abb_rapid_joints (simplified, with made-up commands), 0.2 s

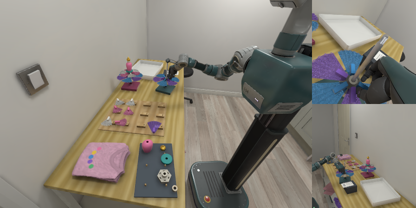R joints -20 50 31 117 17 -94 83, 375 -546 116, 21 -4 -98, 10 -99 6, 5, tips 17 33 124, 16 64 125, 7 44 66, -10 41 59, -22 41 54. Torso joints 705. Base. Camera 555 506 634, -6 -80 -60, -100 5 2
MoveAbsJ [-20.1,50.2,30.6,116.7,17.4,-94.0,82.8], v10, fine, tool0;
g_MoveTo 5.4;
Set_thumb [17.2,33.2,123.9];
Set_index [15.8,63.7,125.0];
Set_middle [6.6,43.6,66.1];
Set_ring [-9.7,41.4,59.1];
Set_little [-21.8,40.7,53.7];
Set_torso [705.3];
Set_base [0.0,0.0,0.0];

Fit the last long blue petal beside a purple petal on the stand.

MoveAbsJ [-19.9,50.5,30.8,117.0,17.7,-94.7,82.6], v20, fine, tool0;
g_MoveTo 8.5;
Set_thumb [16.1,29.7,124.6];
Set_index [15.8,63.3,125.0];
Set_middle [6.6,43.7,65.5];
Set_ring [-9.7,41.6,58.3];
Set_little [-21.5,40.8,53.8];
